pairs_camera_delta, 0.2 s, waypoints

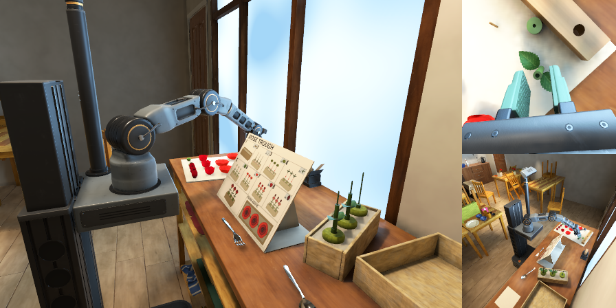R 139 13 1404, 19 71 68, 92 12 -38, 28. Base. Camera 500, 0 -96 -28

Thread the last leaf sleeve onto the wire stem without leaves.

position x=+4 y=+10 z=+15 rotation rx=+0.2 ry=+0.0 rz=-0.1 | base forward=+0 left=+0 turn_left=+0.0
